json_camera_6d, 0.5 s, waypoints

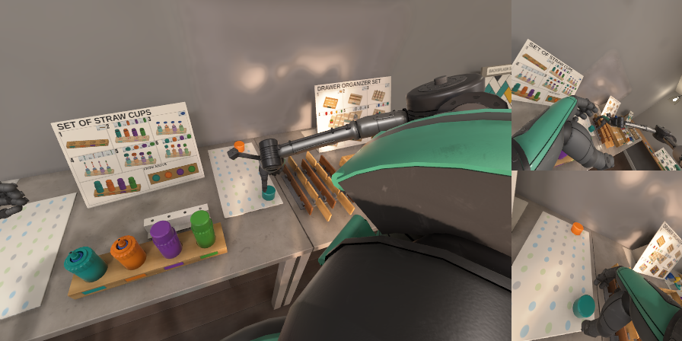R 37 32 724, -1 73 68, 17 -67 73, 68, tips 15 5 125, 24 88 125, 7 88 125, -10 40 66, -22 39 59. L -383 64 291, 99 -4 14, 14 67 -73, 82, tips 15 2 124, 21 -95 125, 4 -95 125, -12 -96 122, -27 -93 108. Base. Head -44 42. Camera 613, 1 -73 -68
{"right": {"position": [0.037, 0.032, 0.724], "rotation": [-0.985, -0.125, 0.119, 0.172, -0.667, 0.725], "gripper": 0.068, "thumb": [0.015, 0.005, 0.125], "index": [0.024, 0.088, 0.125], "middle": [0.007, 0.088, 0.125], "ring": [-0.010, 0.040, 0.066], "little": [-0.022, 0.039, 0.059]}, "left": {"position": [-0.383, 0.064, 0.291], "rotation": [0.066, -0.746, -0.663, 0.135, 0.665, -0.734], "gripper": 0.082, "thumb": [0.015, 0.002, 0.124], "index": [0.021, -0.095, 0.125], "middle": [0.004, -0.095, 0.125], "ring": [-0.012, -0.096, 0.122], "little": [-0.027, -0.093, 0.108]}, "base": [0.000, 0.000, 0.000], "head": [-0.773, 0.741]}

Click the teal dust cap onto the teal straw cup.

{"right": {"position": [0.047, 0.044, 0.743], "rotation": [-0.978, -0.146, 0.147, 0.207, -0.667, 0.716], "gripper": 0.068, "thumb": [0.015, 0.006, 0.124], "index": [0.024, 0.088, 0.125], "middle": [0.007, 0.089, 0.125], "ring": [-0.010, 0.040, 0.066], "little": [-0.021, 0.039, 0.059]}, "left": {"position": [-0.384, 0.064, 0.291], "rotation": [0.065, -0.746, -0.663, 0.135, 0.665, -0.734], "gripper": 0.082, "thumb": [0.015, 0.002, 0.124], "index": [0.021, -0.095, 0.125], "middle": [0.004, -0.096, 0.125], "ring": [-0.012, -0.095, 0.122], "little": [-0.028, -0.097, 0.106]}, "base": [0.000, 0.000, 0.000], "head": [-0.771, 0.741]}
